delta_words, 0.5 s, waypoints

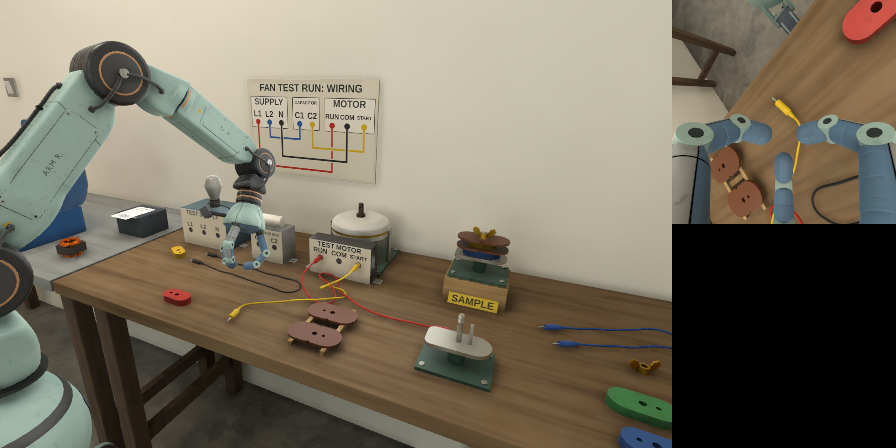R -223 395 798, -12 84 -53, 18 54 82, 26, tips 0 -21 133, 18 11 133, -18 10 133. Base. Camera 489, 0 34 94, 100 -1 0

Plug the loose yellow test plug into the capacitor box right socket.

R right 9 down 56 near 26 cw 4t500500500i501500500m500501500 B500500500
